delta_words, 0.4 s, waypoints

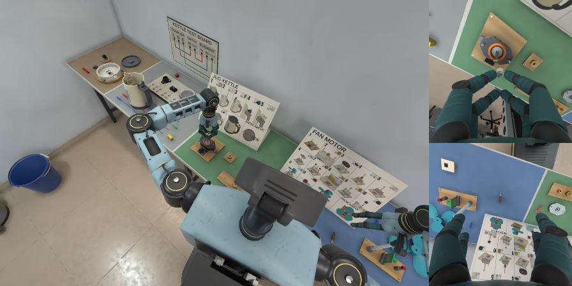R 574 750 152, -2 100 9, -89 -6 44, 112, tips 19 -66 131, 19 66 131, -19 66 131, -19 -66 131. L -9 846 621, -1 99 -11, 99 0 -14, 11, tips 19 13 131, 19 -14 131, -19 -9 129, -19 7 129. Base. Camera 1020, 2 83 56, 100 -2 0

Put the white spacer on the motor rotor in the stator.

R right 0t500500500i500500500m500500500r500500500 L left 9 down 5 away 11 tipaway 1 cw 3 close 11t500496499i500506497m500500500r500499500
